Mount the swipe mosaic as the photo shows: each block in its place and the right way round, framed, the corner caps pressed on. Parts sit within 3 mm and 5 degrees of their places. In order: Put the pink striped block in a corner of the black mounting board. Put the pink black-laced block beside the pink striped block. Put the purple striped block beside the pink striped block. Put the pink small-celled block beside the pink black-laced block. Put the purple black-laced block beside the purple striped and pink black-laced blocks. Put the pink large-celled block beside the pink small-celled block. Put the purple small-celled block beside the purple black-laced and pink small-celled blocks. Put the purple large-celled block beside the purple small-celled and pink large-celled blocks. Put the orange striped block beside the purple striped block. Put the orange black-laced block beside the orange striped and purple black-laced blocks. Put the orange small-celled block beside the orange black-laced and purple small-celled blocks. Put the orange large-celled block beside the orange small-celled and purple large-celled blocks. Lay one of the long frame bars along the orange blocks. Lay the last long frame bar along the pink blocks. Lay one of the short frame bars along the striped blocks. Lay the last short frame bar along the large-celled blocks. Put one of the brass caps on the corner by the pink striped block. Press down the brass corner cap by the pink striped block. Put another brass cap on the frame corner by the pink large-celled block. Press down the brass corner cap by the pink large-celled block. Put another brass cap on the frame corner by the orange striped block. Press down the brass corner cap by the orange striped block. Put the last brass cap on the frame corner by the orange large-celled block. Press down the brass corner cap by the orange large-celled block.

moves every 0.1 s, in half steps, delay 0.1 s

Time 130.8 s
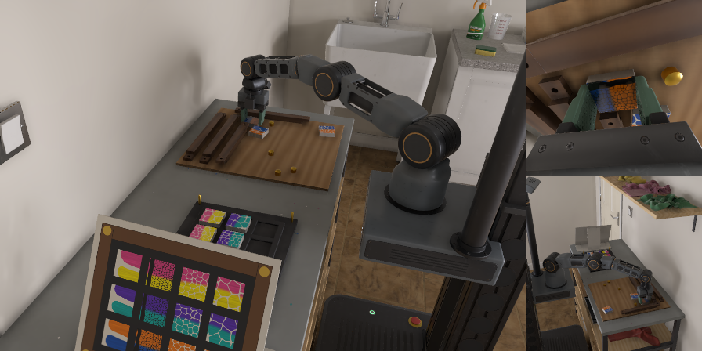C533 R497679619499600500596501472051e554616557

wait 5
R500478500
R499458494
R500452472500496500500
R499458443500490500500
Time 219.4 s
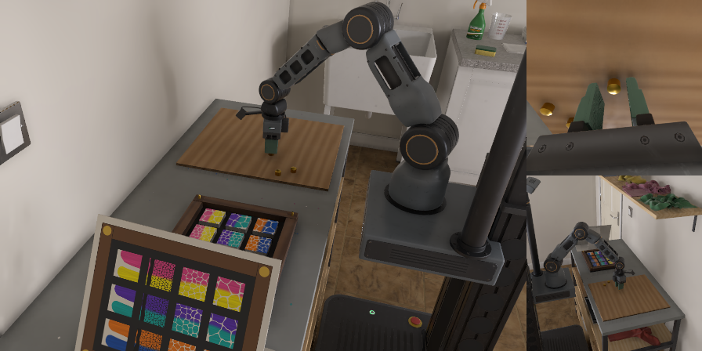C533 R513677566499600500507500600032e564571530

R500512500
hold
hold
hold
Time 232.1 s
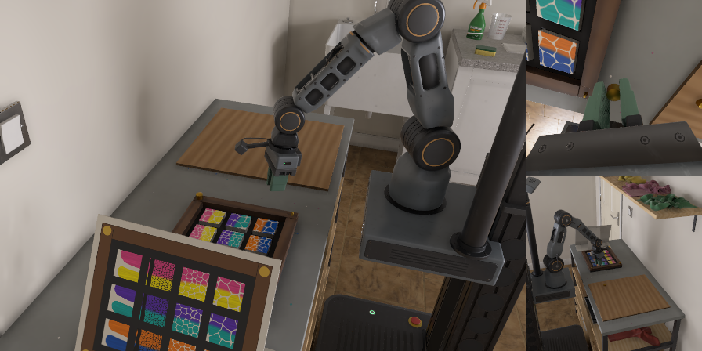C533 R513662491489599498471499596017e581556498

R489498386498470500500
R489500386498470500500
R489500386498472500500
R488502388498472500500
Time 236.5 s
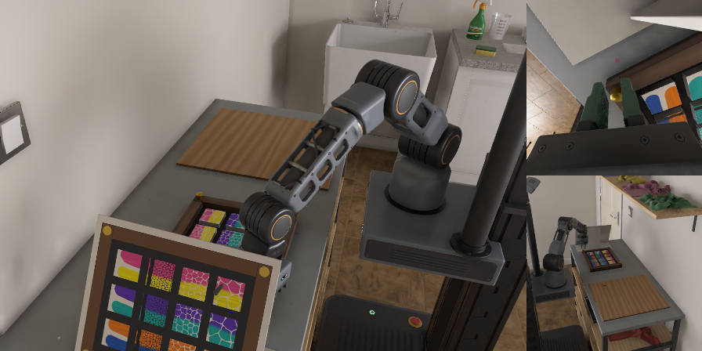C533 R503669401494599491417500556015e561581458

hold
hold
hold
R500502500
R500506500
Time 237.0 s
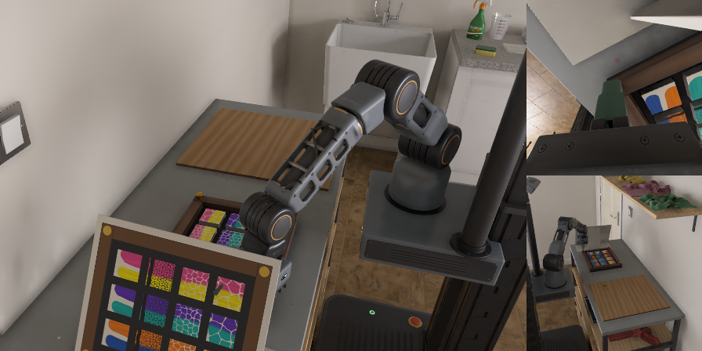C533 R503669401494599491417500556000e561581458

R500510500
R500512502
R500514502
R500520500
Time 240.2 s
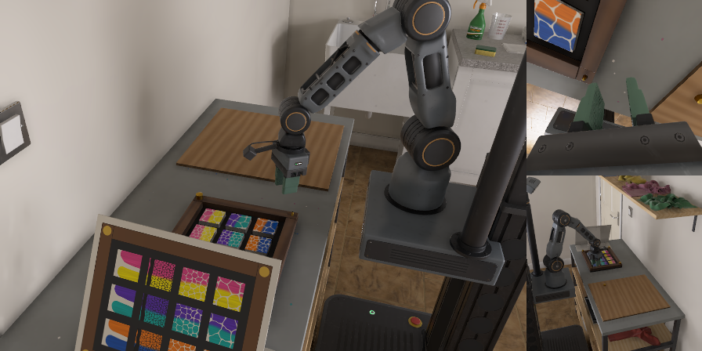C533 R520663496496600498464500593032e584555499

R520512609502522498500
R518514609502522498500
R520518609502520496500
R517520601502516496500
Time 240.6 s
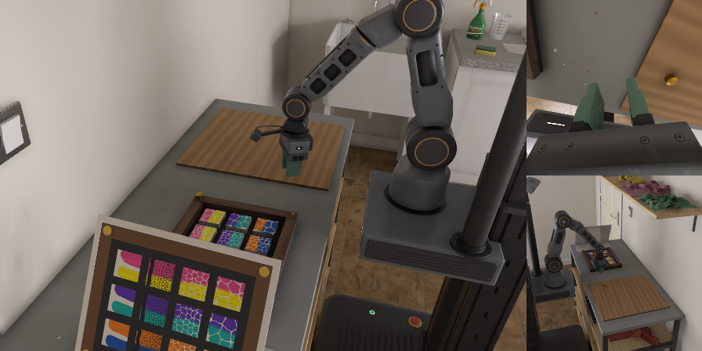C533 R525665519498600499480500598032e584555506

R514524591502512498500
R511524570
R508520549502504500500
R503512527
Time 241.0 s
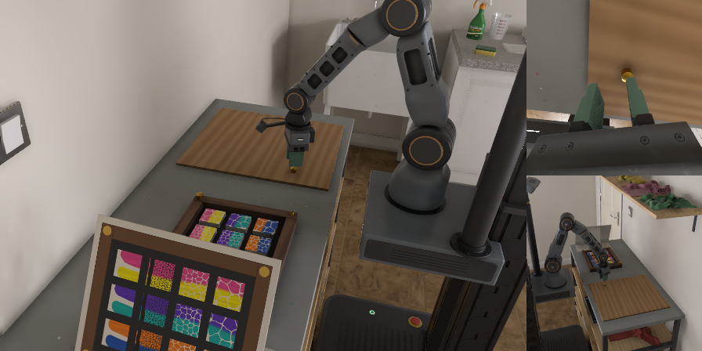C533 R529670538499600500489500599032e580557513

hold
hold
R500500500
R500502500
R500518500
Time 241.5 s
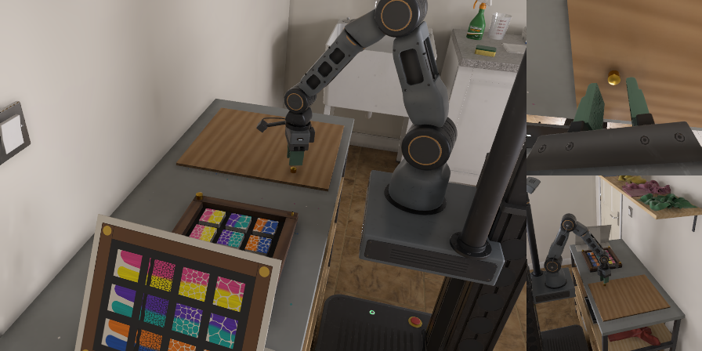C533 R529672542499600501490499600032e579558515

R500532500
R500536500
R500532500500500498468
R500522500
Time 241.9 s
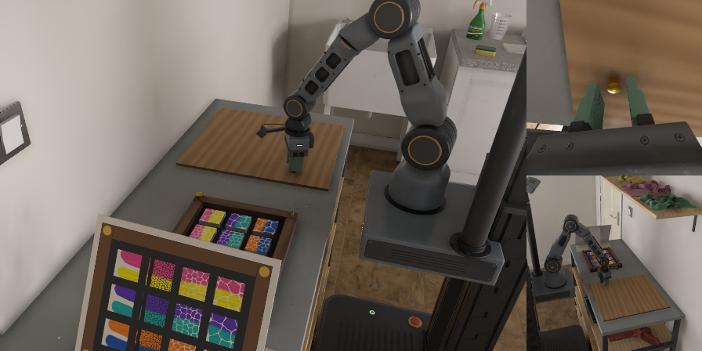C533 R529677542499600501490499600032e575560517

R498512500
R500504500
hold
hold
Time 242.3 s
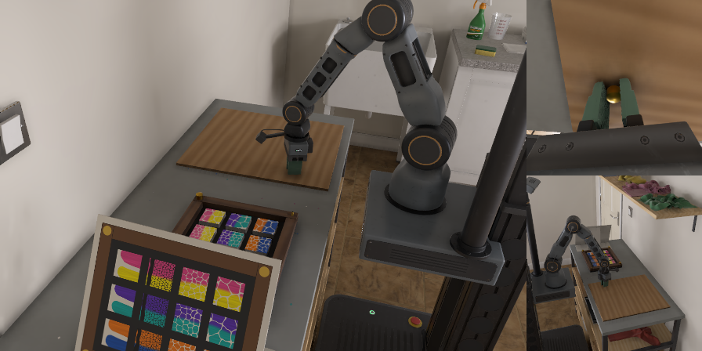C533 R529680542500600501490499600017e572562518

hold
hold
R500478500
R500458498
R499452480
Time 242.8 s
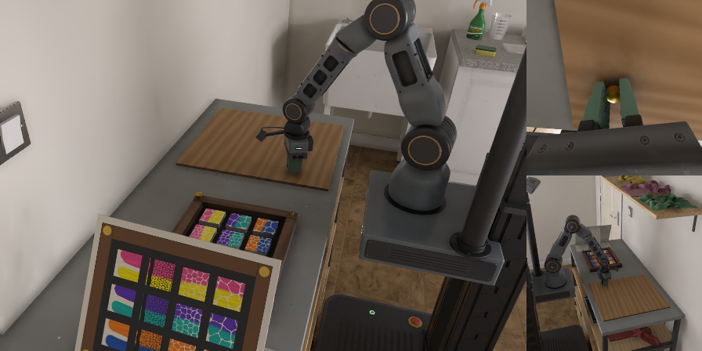C533 R529677542500600501490499600017e573561518

R497456457
R495462433
R493472416
R492482404498498500500
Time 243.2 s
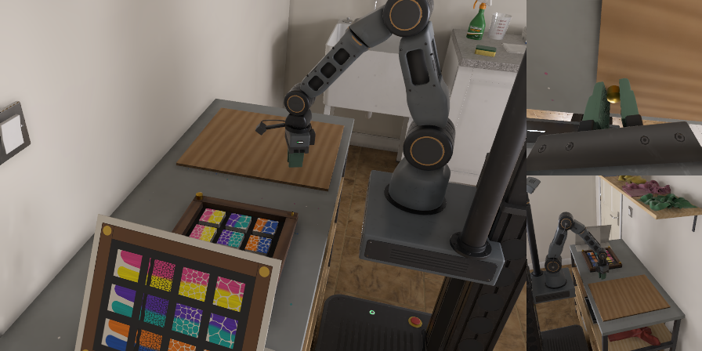C533 R528668531500600501490499600017e581556511

R492488402
R493492400
R493496400
R493500398
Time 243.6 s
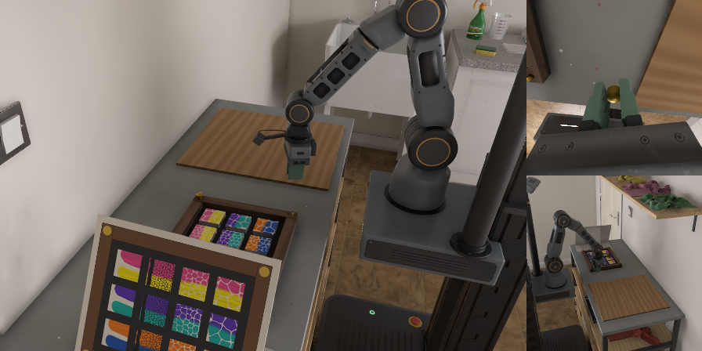C533 R527666509500600501489499599017e585555503

R492504402
R491508410
R494512421
R494514439
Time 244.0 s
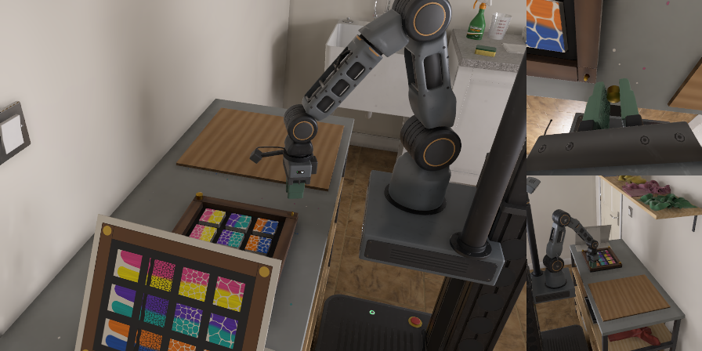C533 R525667489500600501489499599017e583555497

R495512457
R497508477
hold
hold
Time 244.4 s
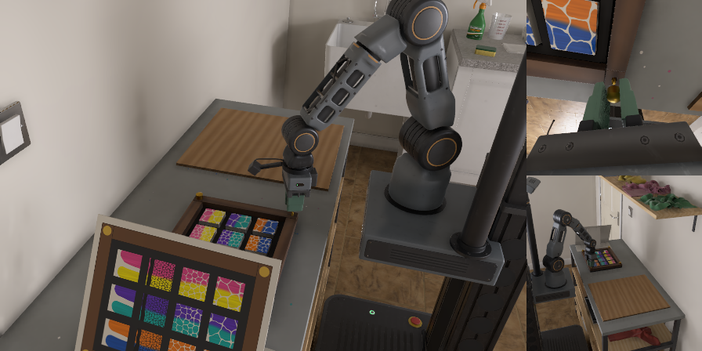C533 R525669481500600500489500599017e580556494

hold
R500510500
R500520500
R500518500
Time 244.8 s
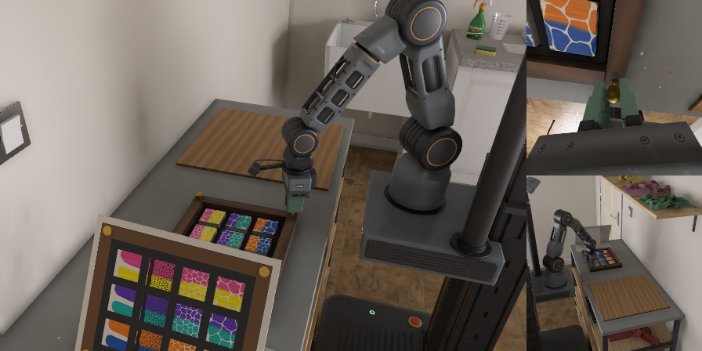C533 R525670481500600500489500599017e579556494

R500510500
R500508500
R500508500
hold
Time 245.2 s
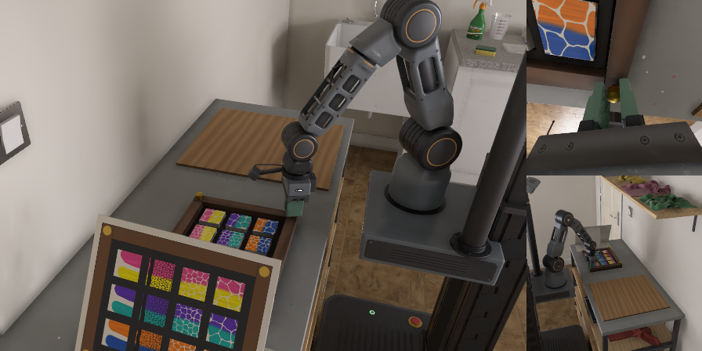C533 R525673481500600500489500599017e577557493

hold
hold
R500502502
R500506502500500502510
R500506500
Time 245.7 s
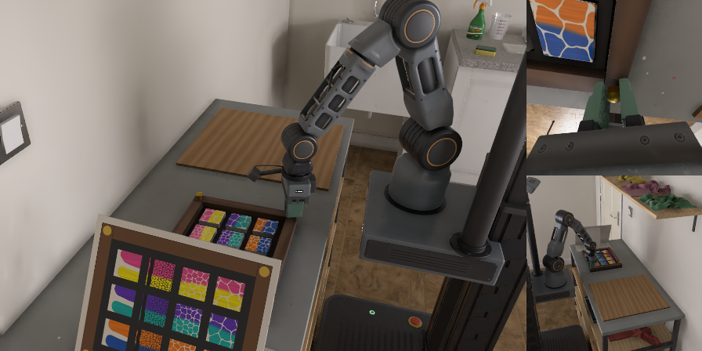C533 R524673481500600500489500599017e576558493

hold
hold
R500498500
R500486500
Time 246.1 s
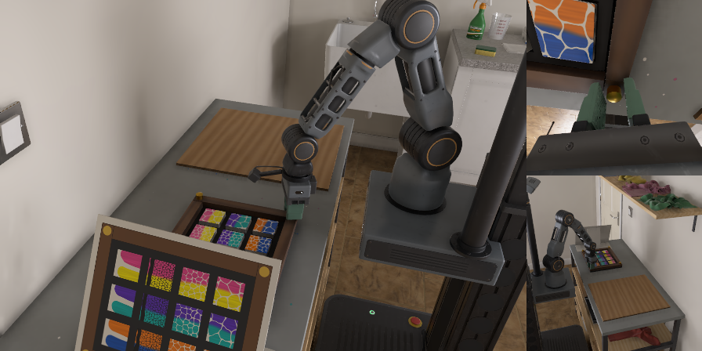C533 R525674481499600500489500599027e576558493

R500474500
R500476500
R500486500
hold
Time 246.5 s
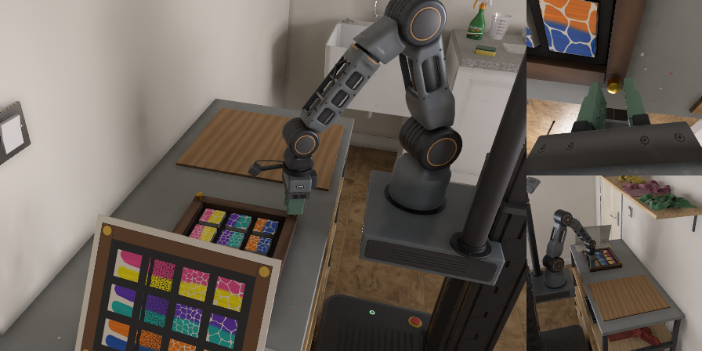C533 R525670481499600500489500599027e579556494

hold
R500500500500500498473
hold
R500500502500500500500
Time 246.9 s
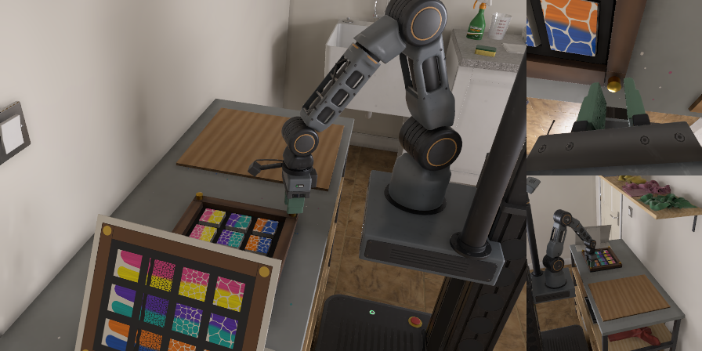C533 R525669481500600500489500599027e580556494

hold
R500500500
hold
hold
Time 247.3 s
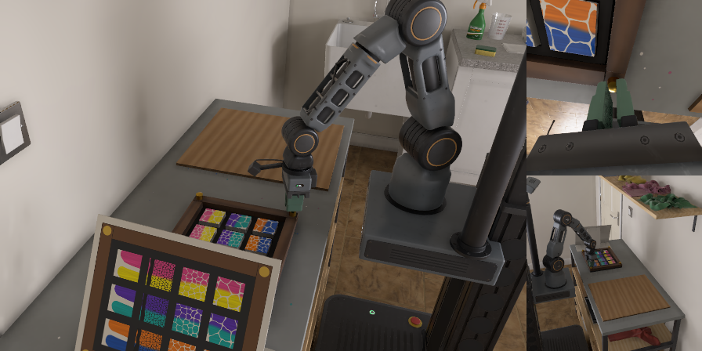C533 R525669481499600500489500599005e580556494

hold
hold
R500506500
R500510500
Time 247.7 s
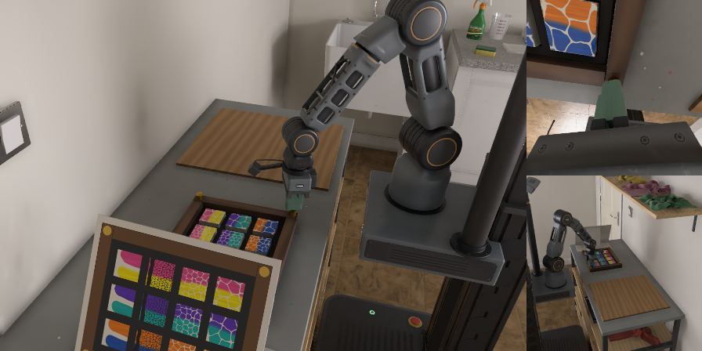C533 R525670481499600500489500599000e580556494

R500512500
R500512500
R500516500
R500522500
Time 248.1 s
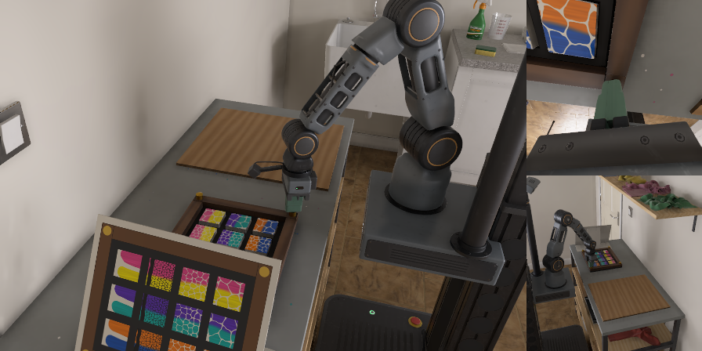C533 R524671481499600500489500599000e578557494

R500526500
R500530500
R500532500
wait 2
R500516500
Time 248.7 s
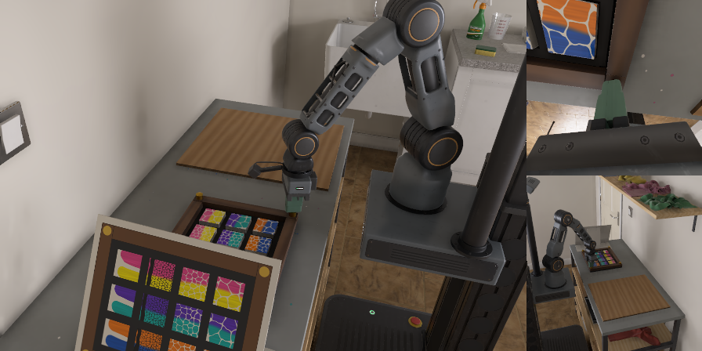C533 R525671481499600500489500599000e578557493

R500498500500500498540
R502470500500498500540
R502440498500494500540
R511416489500488500540
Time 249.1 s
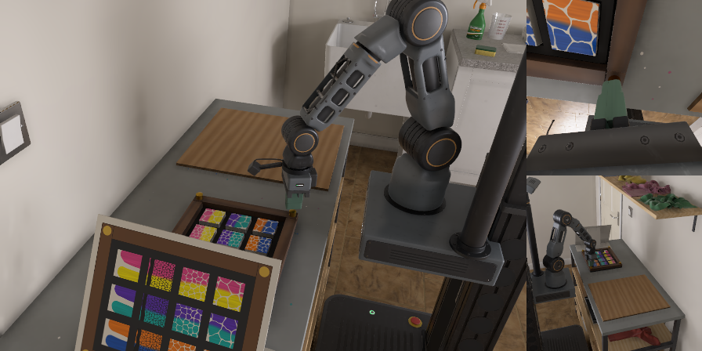C533 R525667481499600500488500599000e580556494

R519408476500482500540
R535420460500480500540
R545442449500482500540
R545466449500484500540
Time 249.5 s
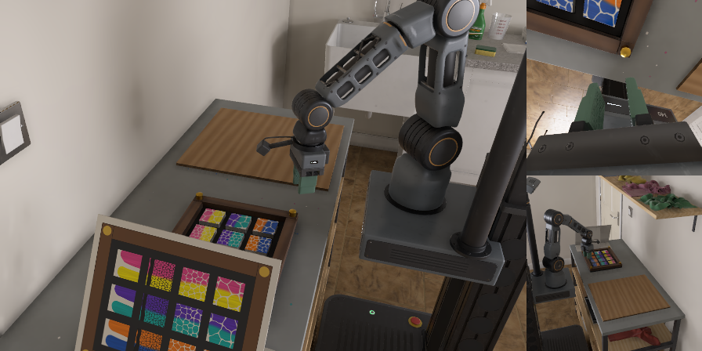C533 R530649475499600500476500597035e596552497

R535486460500488498540
R519498478500494498540
R507502493498500500536
R502500498498500500500
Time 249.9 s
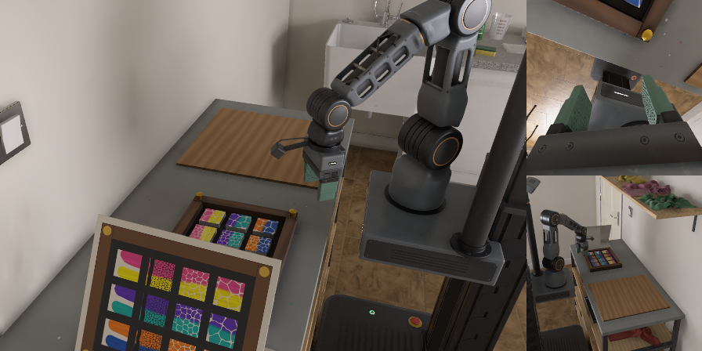C533 R537646468499600500469499595071e602552498

hold
hold
hold
hold
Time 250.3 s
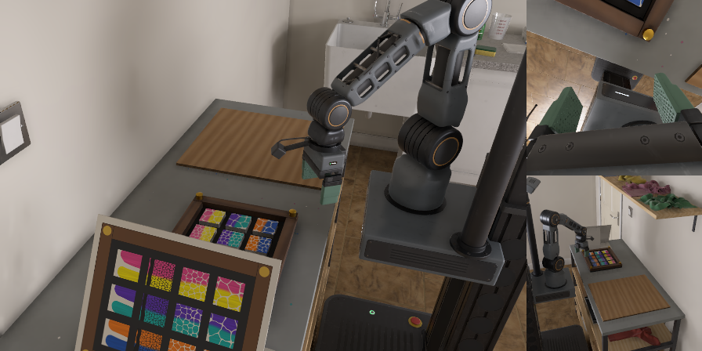C533 R537646468499600500469500595094e602552498

hold
hold
hold
hold
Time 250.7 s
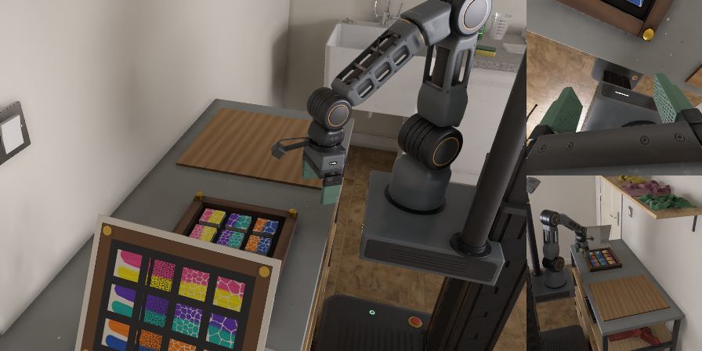C533 R537646468499600500469500595094e602552498

hold
hold
hold
hold
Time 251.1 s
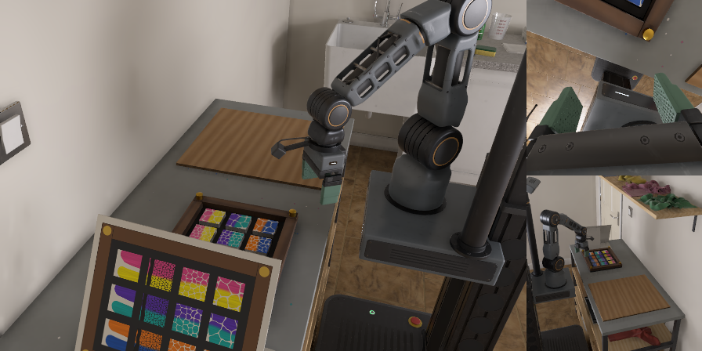C533 R537646468499600500469500595094e602552498

done
